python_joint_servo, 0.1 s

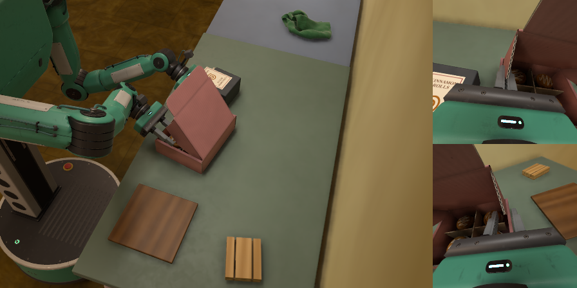R joints 85 -9 -124 98 -153 104 134, 556 81 112, 90 -21 -38, -23 -97 -1, 30. L joints 0 -1 13 118 27 -56 154, 611 290 117, 91 -18 -38, -19 -98 0, 2. Torso joints 698. Base. Camera 886 -640 1113, -15 59 -79, 95 31 4
right.servo_j([1.487, -0.150, -2.167, 1.713, -2.667, 1.811, 2.346])
right.gripper.move(0.030)
left.servo_j([0.008, -0.014, 0.227, 2.064, 0.472, -0.973, 2.683])
left.gripper.move(0.002)
torso.move(0.698)
base.move(0.000, 0.000, 0.000)

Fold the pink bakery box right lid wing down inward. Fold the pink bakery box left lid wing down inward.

right.servo_j([1.498, -0.187, -2.173, 1.753, -2.627, 1.863, 2.389])
left.servo_j([0.007, -0.015, 0.228, 2.065, 0.476, -0.967, 2.682])
left.gripper.move(0.005)
torso.move(0.697)
